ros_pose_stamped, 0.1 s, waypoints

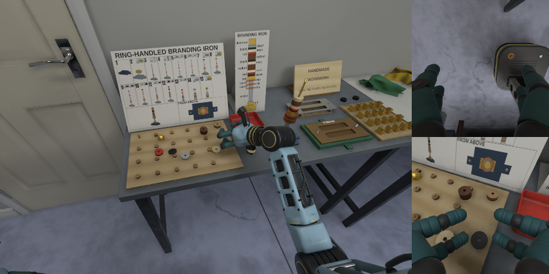R 598 -190 836, 76 37 -53, 43 -90 0, 31, tips 19 -24 109, 19 24 109, -19 24 109, -19 -24 109. L 251 370 788, 0 0 -100, 0 -100 0, 112, tips 19 66 131, 19 -66 131, -19 -66 131, -19 66 131. Base. Head -12 45. Camera 131 -16 1302, 69 -15 -71, -21 -98 0
right_pose: {position: {x: 0.5977, y: -0.1896, z: 0.8364}, orientation: {x: -0.852, y: -0.195, z: -0.473, w: 0.107}}
right_gripper: {position: 0.0313}
right_thumb: {thumb_x: 0.0186, thumb_y: -0.0236, thumb_z: 0.1087}
right_index: {index_x: 0.0186, index_y: 0.0239, index_z: 0.1086}
right_middle: {middle_x: -0.0186, middle_y: 0.0240, middle_z: 0.1089}
right_ring: {ring_x: -0.0186, ring_y: -0.0237, ring_z: 0.1089}
left_pose: {position: {x: 0.2507, y: 0.3699, z: 0.7883}, orientation: {x: 1.000, y: 0.000, z: -0.001, w: 0.001}}
left_gripper: {position: 0.1117}
left_thumb: {thumb_x: 0.0186, thumb_y: 0.0661, thumb_z: 0.1310}
left_index: {index_x: 0.0186, index_y: -0.0661, index_z: 0.1310}
left_middle: {middle_x: -0.0186, middle_y: -0.0661, middle_z: 0.1310}
left_ring: {ring_x: -0.0186, ring_y: 0.0661, ring_z: 0.1310}
base: {forward: 0.0000, left: 0.0000, turn_left: 0.000}
head: {pan: -0.208, tilt: 0.784}

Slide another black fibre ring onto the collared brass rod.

right_pose: {position: {x: 0.5959, y: -0.1879, z: 0.8124}, orientation: {x: -0.852, y: -0.195, z: -0.473, w: 0.107}}
right_gripper: {position: 0.0309}
right_thumb: {thumb_x: 0.0186, thumb_y: -0.0238, thumb_z: 0.1088}
right_index: {index_x: 0.0186, index_y: 0.0242, index_z: 0.1087}
right_middle: {middle_x: -0.0186, middle_y: 0.0240, middle_z: 0.1088}
right_ring: {ring_x: -0.0186, ring_y: -0.0244, ring_z: 0.1091}
left_pose: {position: {x: 0.2506, y: 0.3691, z: 0.7888}, orientation: {x: 1.000, y: 0.000, z: 0.000, w: 0.001}}
base: {forward: 0.0000, left: -0.0002, turn_left: 0.000}
head: {pan: -0.199, tilt: 0.785}
